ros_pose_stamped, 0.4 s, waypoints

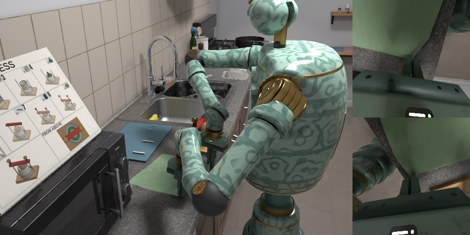R 264 -66 21, 11 -4 -99, 94 -32 12, 4. L 338 159 23, 13 -3 -99, -94 30 -13, 4. Base. Camera 128 1126 726, 20 -90 -39, -98 -21 -4
right_pose: {position: {x: 0.2637, y: -0.0660, z: 0.0215}, orientation: {x: 0.811, y: 0.583, z: 0.032, w: 0.050}}
right_gripper: {position: 0.0036}
left_pose: {position: {x: 0.3377, y: 0.1585, z: 0.0231}, orientation: {x: -0.588, y: 0.806, z: -0.051, w: 0.043}}
left_gripper: {position: 0.0042}
base: {forward: 0.0000, left: 0.0000, turn_left: 0.000}

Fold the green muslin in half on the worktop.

right_pose: {position: {x: 0.2559, y: -0.0638, z: 0.0226}, orientation: {x: 0.811, y: 0.583, z: 0.032, w: 0.050}}
right_gripper: {position: 0.0112}
left_pose: {position: {x: 0.3296, y: 0.1606, z: 0.0234}, orientation: {x: -0.588, y: 0.806, z: -0.051, w: 0.042}}
left_gripper: {position: 0.0088}
base: {forward: 0.0000, left: -0.0001, turn_left: 0.000}
